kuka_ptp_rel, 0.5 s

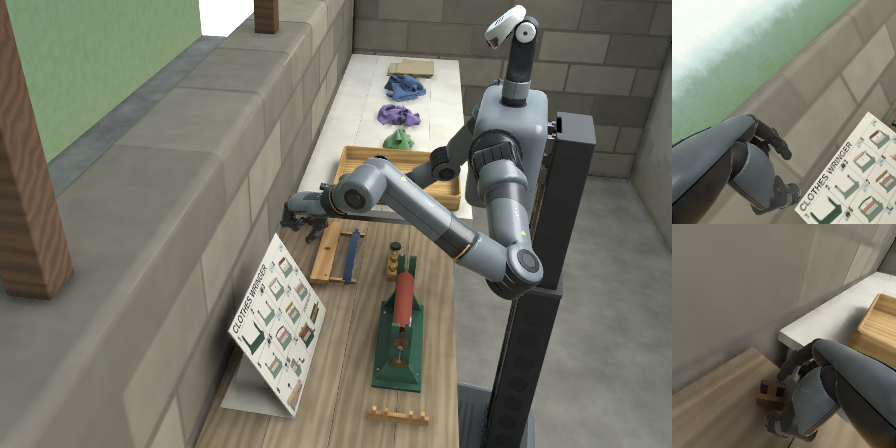R joints 24 12 -16 43 -19 -36 105, 670 -310 25, 34 28 -90, 49 -87 -8, 26, tips 17 17 123, 26 76 125, 6 44 75, -13 40 67. L joints -27 64 52 122 90 -69 -8, 445 499 502, 27 -7 -96, -93 23 -27, 18, tips 17 -22 123, 26 -70 125, 6 -43 74, -13 -40 67. Torso joints 824. Base. Camera 68 1548 1225, 23 -81 -53, -96 -29 2

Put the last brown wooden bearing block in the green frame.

R: PTP_REL {A1 0.03, A2 0.10, A3 -0.05, A4 -0.43, A5 -0.77, A6 0.42, A7 0.61}
R: GRIP(18.9)
R: SET_thumb({thumb_x -0.1, thumb_y 5.1, thumb_z 0.0})
R: SET_index({index_x -0.1, index_y -4.7, index_z 0.0})
L: GRIP(18.7)
